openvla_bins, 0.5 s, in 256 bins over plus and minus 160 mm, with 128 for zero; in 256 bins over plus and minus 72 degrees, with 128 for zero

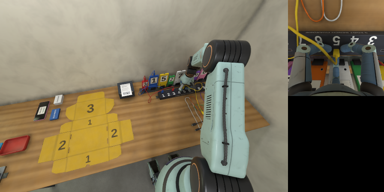R 317 -61 889, 0 58 81, -96 -23 17, 26, tips 0 -21 133, 19 11 133, -18 11 132. Base. Camera 1509, 0 -58 -82

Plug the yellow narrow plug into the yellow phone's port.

151 113 76 128 128 128 47 128 128 128 128 128 128 128 128 128 128 128 128
